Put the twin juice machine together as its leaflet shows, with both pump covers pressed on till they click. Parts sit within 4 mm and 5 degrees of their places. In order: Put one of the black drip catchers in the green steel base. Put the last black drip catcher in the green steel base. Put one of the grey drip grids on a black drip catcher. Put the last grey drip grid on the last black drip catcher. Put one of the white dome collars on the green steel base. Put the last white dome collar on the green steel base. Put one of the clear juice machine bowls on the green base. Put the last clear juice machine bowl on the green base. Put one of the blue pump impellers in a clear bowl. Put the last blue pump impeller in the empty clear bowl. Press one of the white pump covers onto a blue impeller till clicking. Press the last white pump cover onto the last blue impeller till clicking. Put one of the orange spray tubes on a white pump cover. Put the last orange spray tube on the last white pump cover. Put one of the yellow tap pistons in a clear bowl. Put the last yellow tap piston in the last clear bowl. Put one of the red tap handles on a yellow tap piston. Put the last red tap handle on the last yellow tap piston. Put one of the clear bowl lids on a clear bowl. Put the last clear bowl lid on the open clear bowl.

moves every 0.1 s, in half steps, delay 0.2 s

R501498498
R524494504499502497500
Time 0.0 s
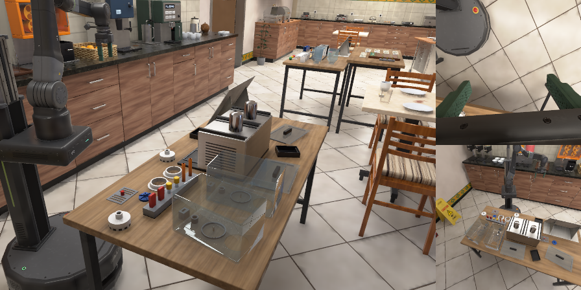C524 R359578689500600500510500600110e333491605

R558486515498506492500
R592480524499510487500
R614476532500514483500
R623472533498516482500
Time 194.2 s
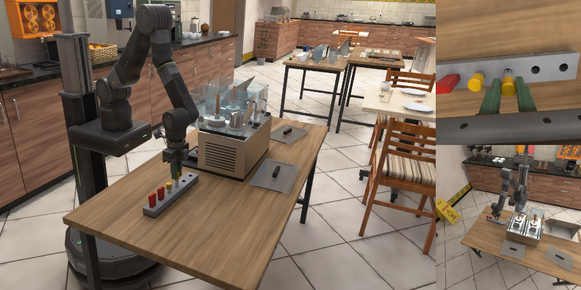C524 R469653524500600500547499588021e443514567

R512396540
R517394553
R522394563500498500500
R524396567
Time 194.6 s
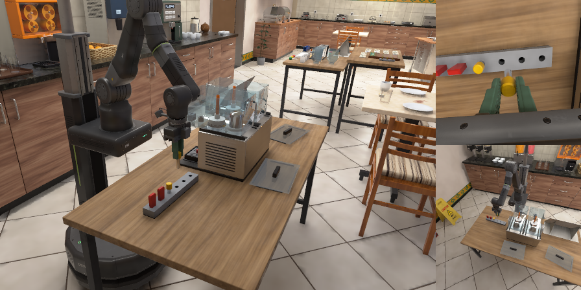C524 R471632530500600500547500589021e432502580

R523396569
R523394569
R523394569
R521396568
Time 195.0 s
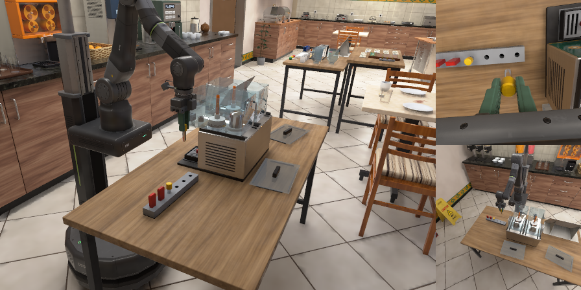C524 R476612543500600500546500589021e423495592

R523396566
R524396567500498500500
R525396570
R525398573
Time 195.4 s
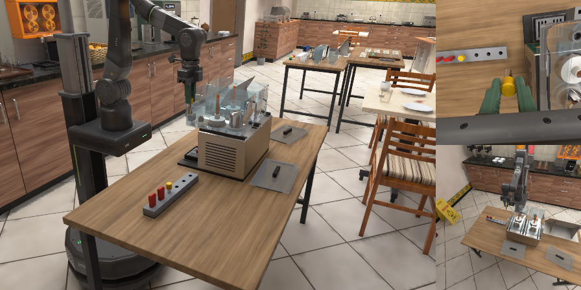C524 R481586559500600500546500589021e408490605

R527404577
R532422587
R537446602
R541478613502498501500
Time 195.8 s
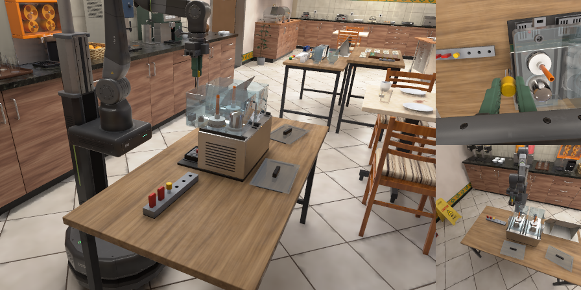C524 R486567573500600499545501589021e402489608

R542506616
R542530616503498499500
R540542615
R540548612
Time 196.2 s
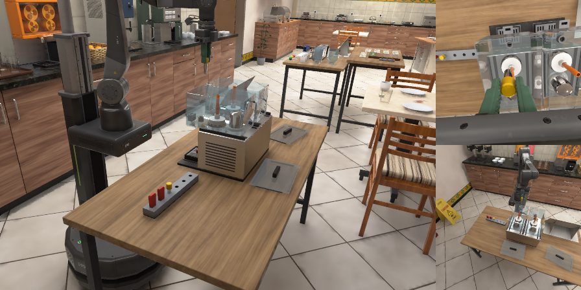C524 R495562600499600499544501590021e406489612

R539554609
R536566600501498498500
R532578585
R523586562
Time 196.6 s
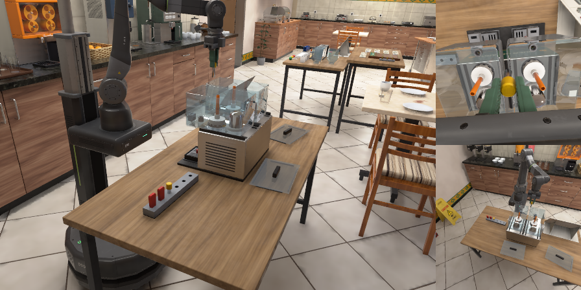C524 R503572623500600499544501590021e415492618

R515590542
R509594523
R504592512
R499572504
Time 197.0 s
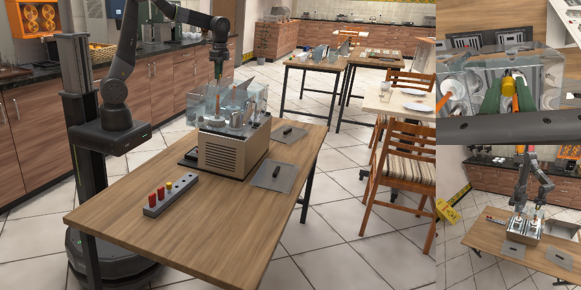C524 R508591636500600500543500590021e425495624

R498548499
R497524498
hold
hold
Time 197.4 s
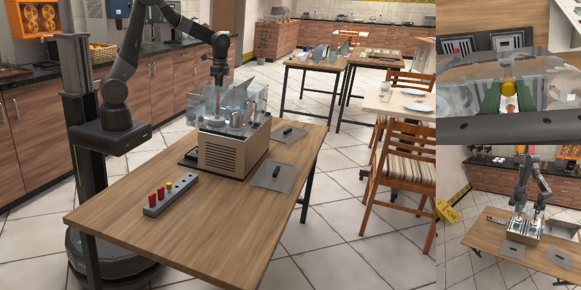C524 R508604637500600500543500590021e430497626

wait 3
R498498496
hold
R498498496
hold
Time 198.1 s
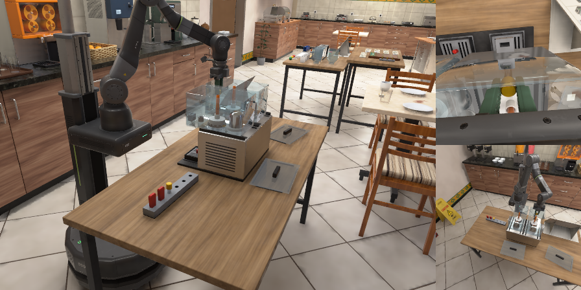C524 R508605637500600500543500590021e430497626

hold
R498500499
R498504499
R497508498
R497510498
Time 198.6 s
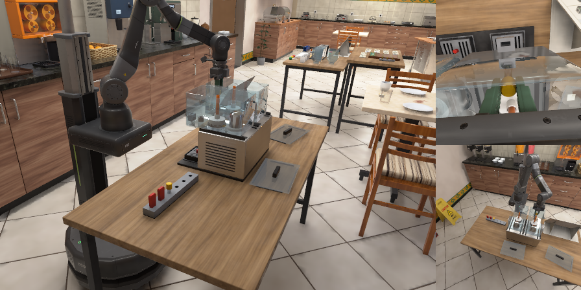C524 R508606636500600500543500590021e431497626

R497510498
R498508499
R498508499
R497510501
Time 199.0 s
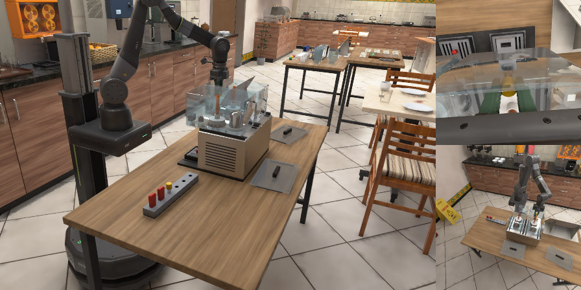C524 R508608636500600500543500590021e432498626

R497510501
R498510499
R497510498
R497510498
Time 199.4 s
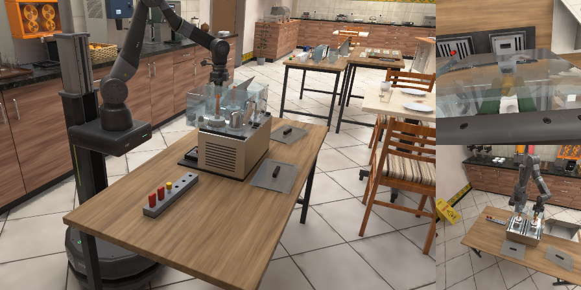C524 R508610636500600500543500590021e432498627

R498508499
R498510499
R498510499
R498510499
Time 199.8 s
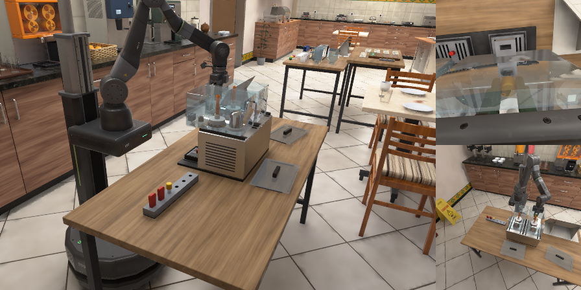C524 R508613636500600500543500590021e434499627

R498508499
R497508498
R497510498
R498510499
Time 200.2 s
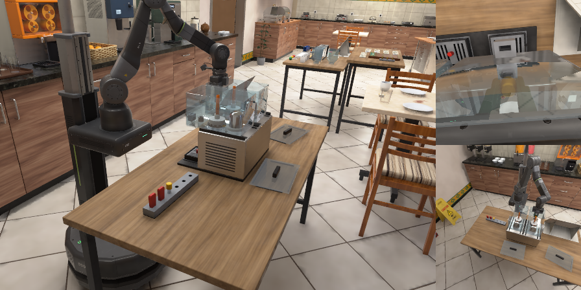C524 R508615636500600500543500590021e435500628

R498510499
R498510499
R498510499
R498508499
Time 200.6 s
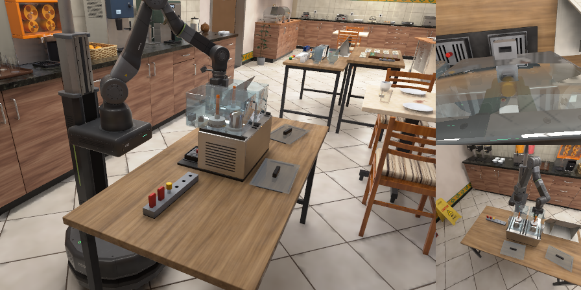C524 R508618636500600500543500590021e437501628

R497508498
R497508498
hold
R497502501
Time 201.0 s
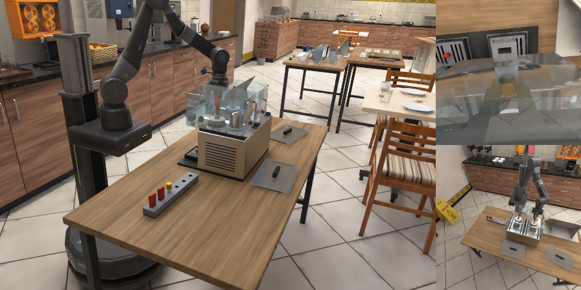C524 R508620636500600500543500590021e438501628

hold
hold
R498498499
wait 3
R498498499500500500513
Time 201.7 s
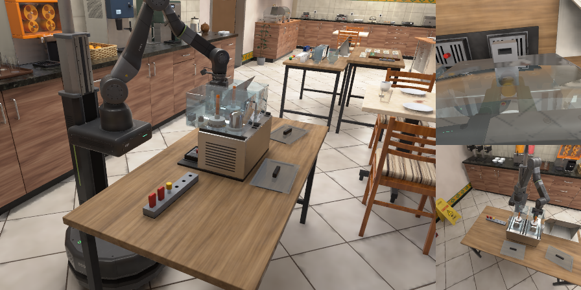C524 R508620636500600500543500590021e438501628

hold
hold
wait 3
R497466498
R497428498
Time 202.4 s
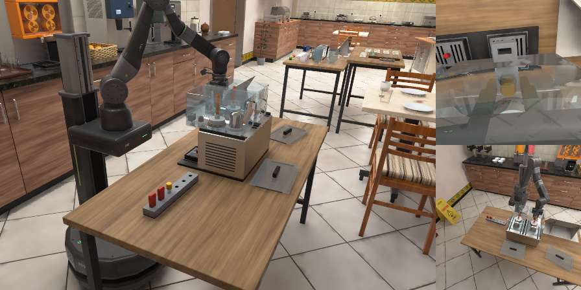C524 R508620636500600500543500590034e438501629

R495398494
R493386488502498501508
R487384469502494501500
R480392448500490500500
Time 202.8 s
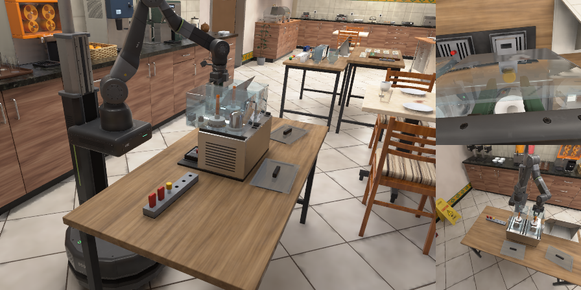C524 R508604636500600500543500590034e428496624

R471410422500488500500
R465428406499484502500
R460446395499482502500
R459458390500482500500
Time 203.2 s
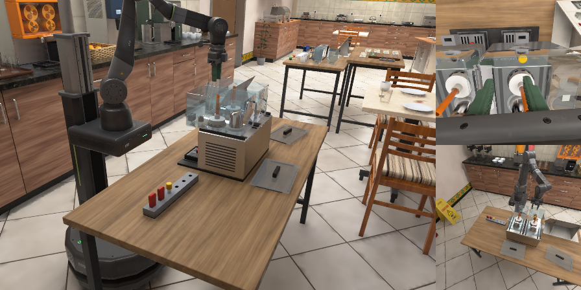C524 R503583623500600501535499594042e415491617

R459464387500482500500
R457466386497480501500
R457472386497480501500
R457486386497480501500
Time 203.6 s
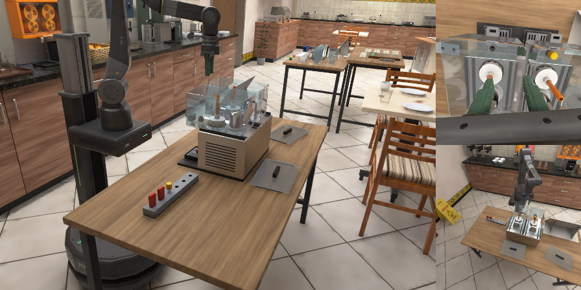C524 R495573599500600501522499598042e405489611

R459510387497480501500
R459536390499482502500
R464564400499484502500
R469584414498484499500
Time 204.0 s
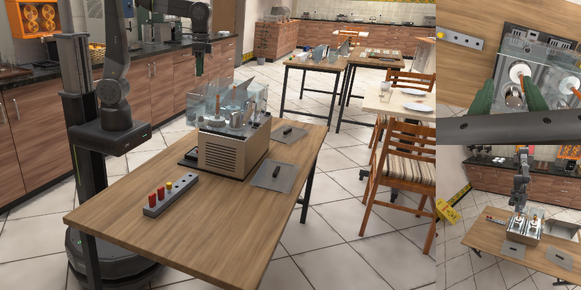C524 R486572575500600501507499600042e404489608

R473596423498486499500
R472600428497488501500
R474604429497488501500
R473604430499488502500
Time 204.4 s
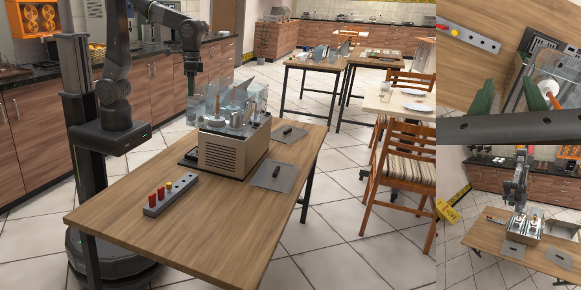C524 R479590557500600501496499600042e412491601

R473604430500488500500
R475602430498488499500
R473602430498488499500
R473602430497488501500
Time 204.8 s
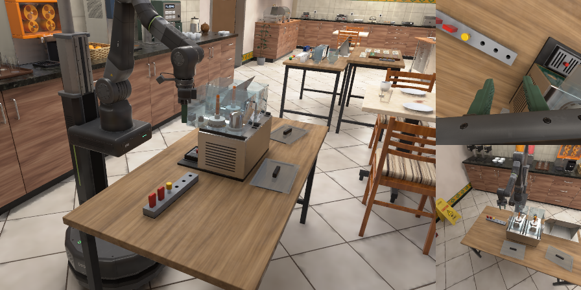C524 R474612541500600501487499599042e424496589

R473602430497488501500
R474602431498488499500
R475600434498488499500
R474594439498490499500
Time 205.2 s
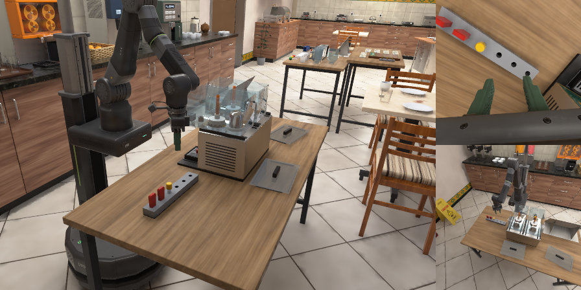C524 R468634526500600501478499598042e435506573

R479576449498492499500
R483554464500494500500
R492528483499496502500
R498510496
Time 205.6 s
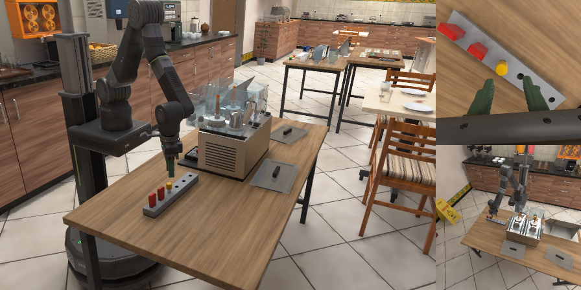C524 R464652514500600501471499596042e441517559

hold
hold
hold
hold
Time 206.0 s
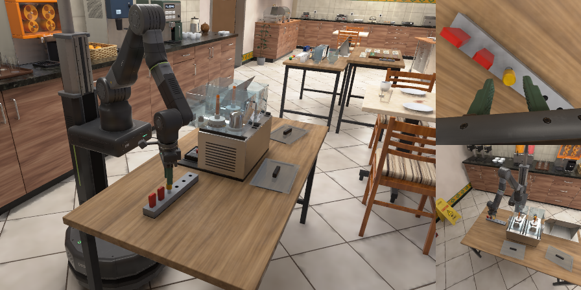C524 R463654512500600500470500595042e442518558

R499498504
hold
R499498504
hold
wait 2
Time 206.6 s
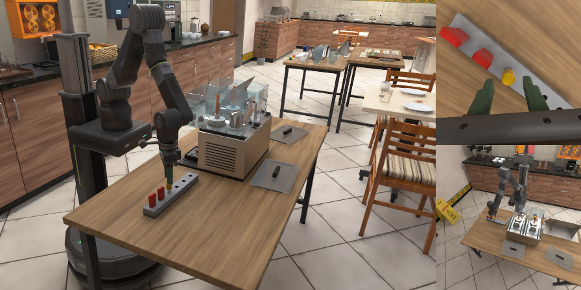C524 R463654512500600500470500595042e442518558

R499516502
R500532500
R500536500
R499530502
R498516503
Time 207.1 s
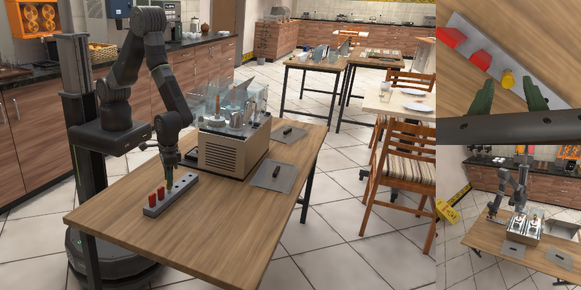C524 R464659512499600500470500595042e444521555

hold
R499498502
R499498502498500499460
R499500502498500499460
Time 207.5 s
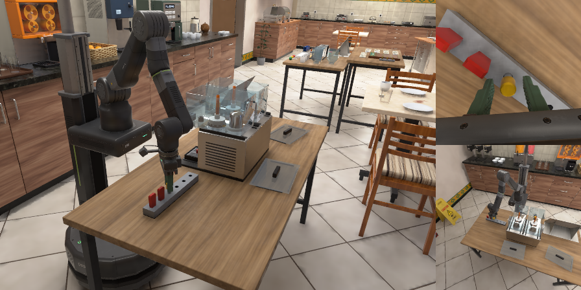C524 R463662512499600500470500595042e445523555

R499498502500500500460
hold
R499498502500500500462
hold
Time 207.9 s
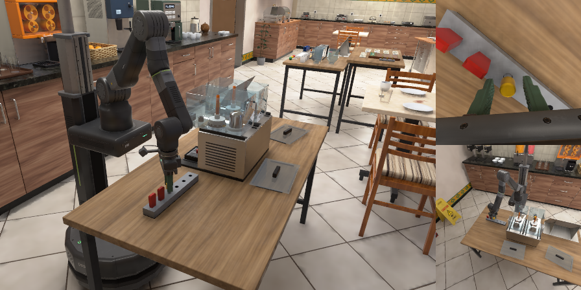C524 R463662512500600500470500595027e445523555

hold
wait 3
R501466503
R501430503
R503408514500502500500
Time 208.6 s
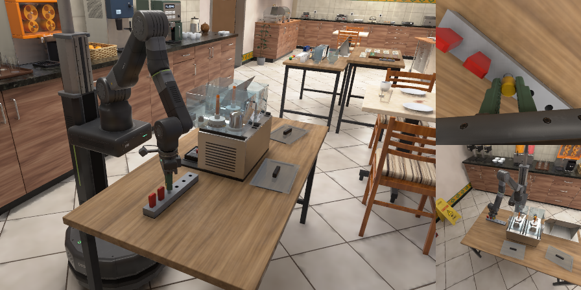C524 R463662512500600500470500595021e444521556

R506404526500506500500
R512398542500510500500
R517392557500514500500
R519390564500516500500
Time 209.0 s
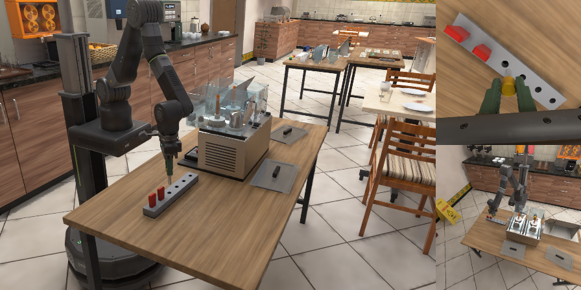C524 R465642516500600500473500596021e435508568

R519390564500516500500
R519390564503516499500
R518390566503516499500
R518390566502516501500
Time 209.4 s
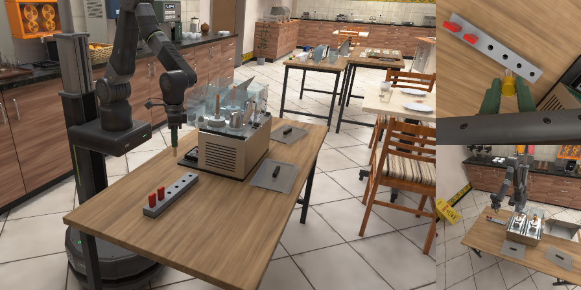C524 R469618529500600499484501599021e424497586

R519390564500518500500
R521392568500518500500
R521398575502518501500
R526410586503522499500
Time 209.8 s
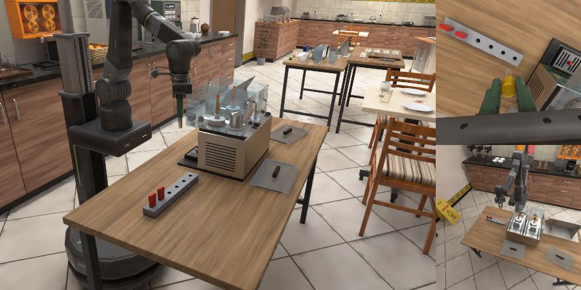C524 R473595543500600499497501600021e411491599

R529422595501526498500
R533438605500528500500
R536454614502528501500
R538476618503530499500
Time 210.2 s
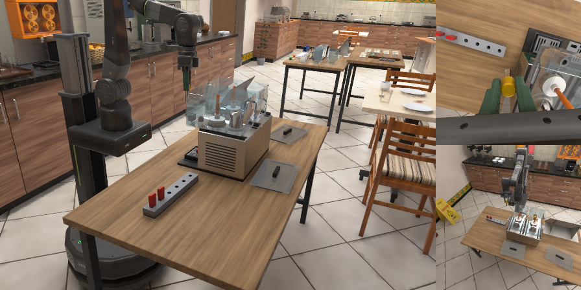C524 R478576563500600499514501599021e401489607

R538498618501530498500
R530532601501526498500
R525560577503520499500
R517582546503512499500
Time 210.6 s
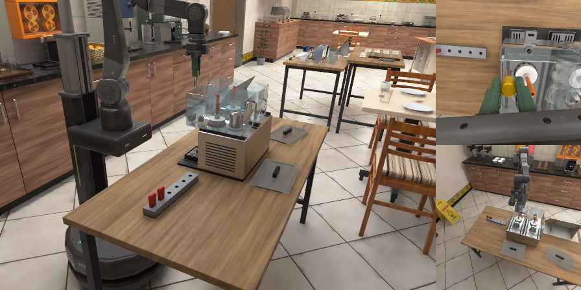C524 R486573587500600499535501594021e400489610

R509592523
R503598509501502498500
R501594503
R500572500
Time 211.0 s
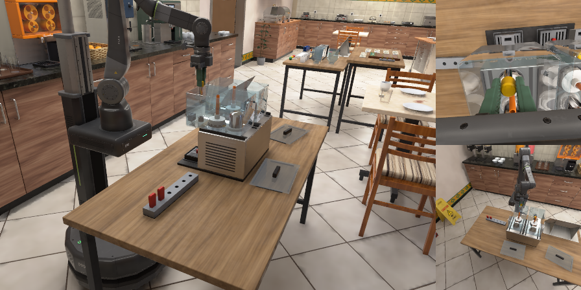C524 R489591596500600500542500591021e409490611

R498548499
R497524501
hold
hold
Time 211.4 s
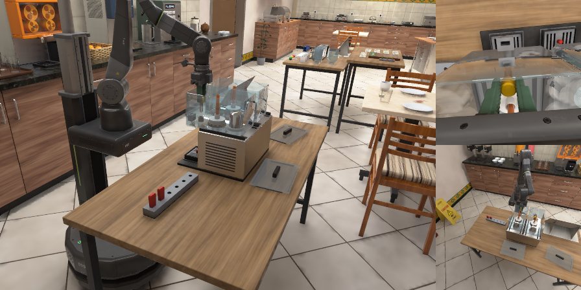C524 R489605596500600500543500590021e416491611

R498498499
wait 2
R498500499
R499500497
hold
R498498499
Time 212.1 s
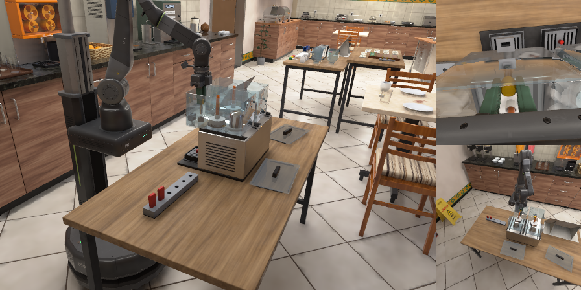C524 R489605596500600500543500590021e416491611

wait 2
R498502499
R498506499
R497510501499500502500
R497510501
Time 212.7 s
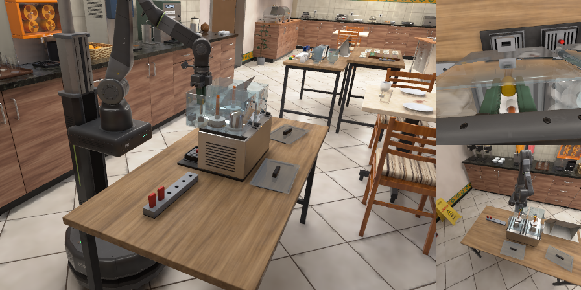C524 R489606596500600500543500590021e416492611

R497510501
R498510499
R498510499
R497510501
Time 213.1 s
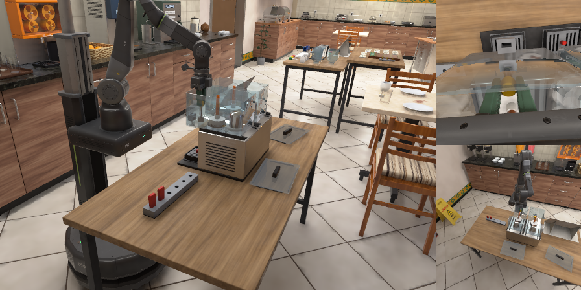C524 R489608596500600500543501591021e418492611

R499510502
R500510500
R498510499
R498510499
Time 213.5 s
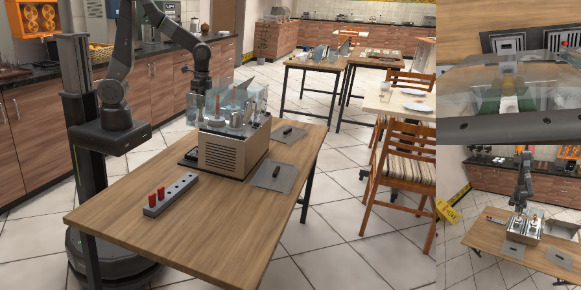C524 R489611596500600500543500591021e420493612

R498510499
R498510499
R497510501
R497510501
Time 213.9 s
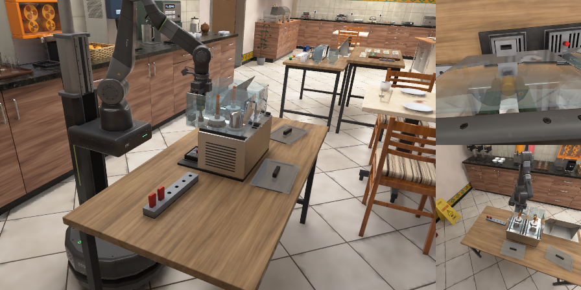C524 R489613596500600500543500591021e422493612

R498510499
R498510499
R497510501
R497510501
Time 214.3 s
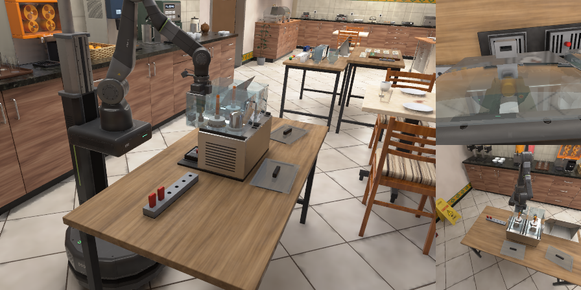C524 R489616596500600500543500591021e423494612

R498510499
R498510499
R500510500
R499510502
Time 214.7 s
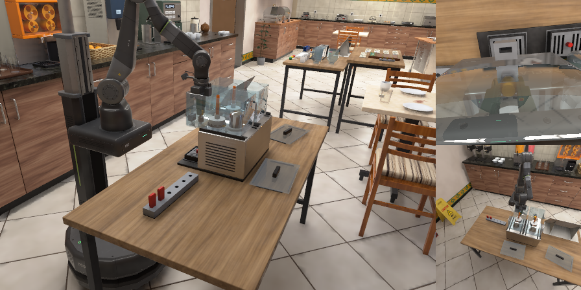C524 R489618596500600500543500591021e425494612

R497510501
R498506499
R498502499
hold
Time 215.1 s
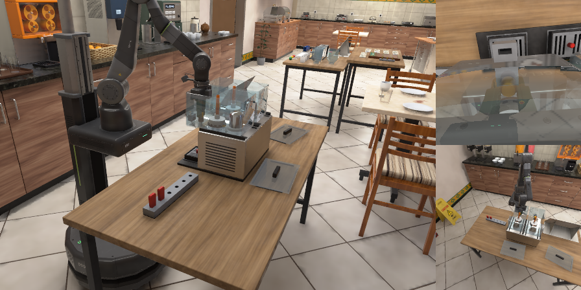C524 R489620596500600500543500591021e427495612

hold
R498498499
hold
hold
hold
R500500500500500500513
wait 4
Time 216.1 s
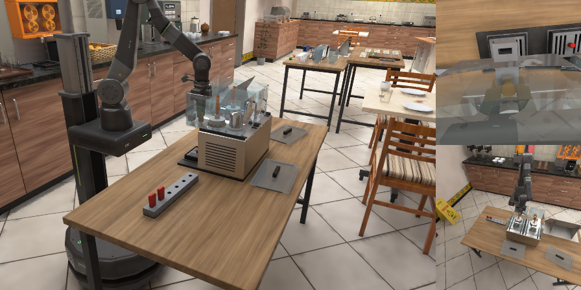C524 R489620596499600500543501591033e427495612

R497498501
hold
hold
R498494499
R498464499
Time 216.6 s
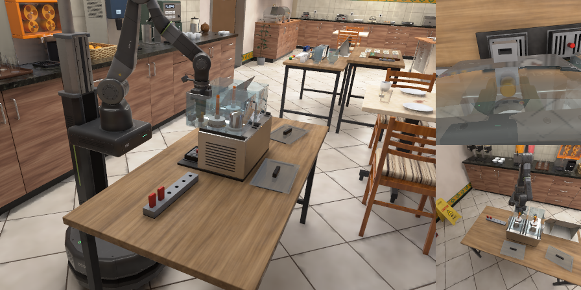C524 R489620596499600500543501590034e427495612

R498428499
R498398499
R497382498500500500508
R491378484
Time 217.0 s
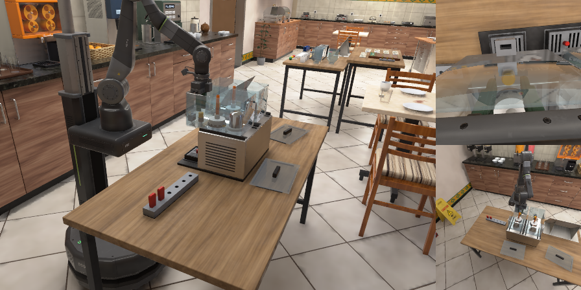C524 R489607596500600500543500591034e417492611

R486384464501500498500
R477410431499502497500
R468440405498502496500
R461476386496502495500
